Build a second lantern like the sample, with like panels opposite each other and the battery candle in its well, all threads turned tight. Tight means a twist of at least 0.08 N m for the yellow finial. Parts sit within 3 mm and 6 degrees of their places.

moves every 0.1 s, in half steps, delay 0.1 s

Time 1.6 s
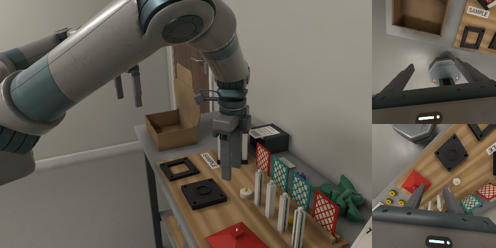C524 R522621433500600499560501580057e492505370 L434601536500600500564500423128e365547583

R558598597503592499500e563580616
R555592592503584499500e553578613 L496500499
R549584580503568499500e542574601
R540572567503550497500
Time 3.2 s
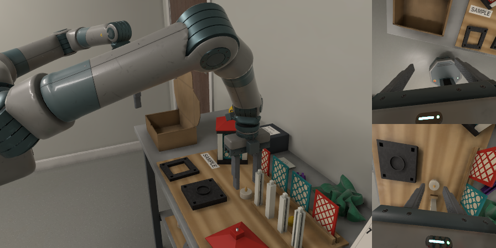C524 R534645454500600500594500533057e502522397 L434602537500600500564500423128e364547584

hold
L496498501
R497508501
R497518501
R497532503
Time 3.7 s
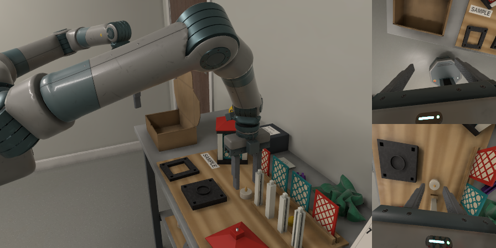C524 R534646454500600500594500533057e503523397 L433602537500600500564500423128e364547584

R499538502502500501500 L498498499
R499536502
R499528502
R497518501
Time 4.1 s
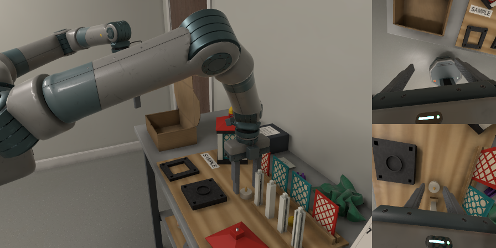C524 R534651454500600500594500533057e504526399 L433602537500600500564500423128e364547584

hold
hold
hold
hold
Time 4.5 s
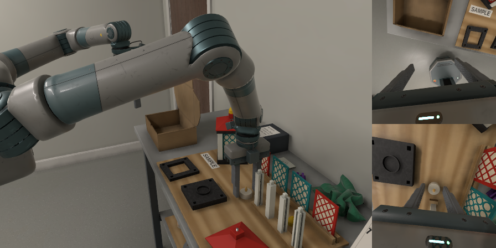C524 R534653455500600500594500533057e504527399 L433602537500600500564500423128e364547584

R497498497500500500470
hold
hold
R498496499
R497488501
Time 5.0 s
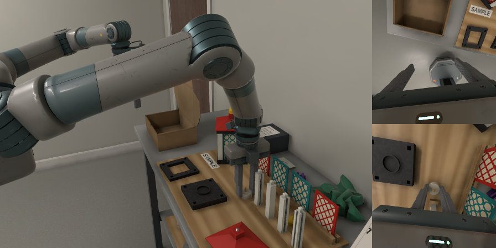C524 R534653454500600500594500533036e504527399 L433602537500600500564500423128e364547584

R497474501
R482458503e495482484
R457442503e491472474
R425440506e487462473
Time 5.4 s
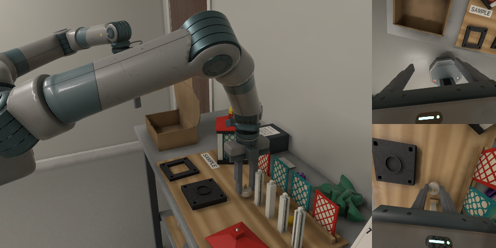C524 R533649455500600501594500533036e503524397 L434602537500600500564500423128e364547584

R393448509e487466473
R375460512e488468484
R370470514e492480485
R381482511e495490494
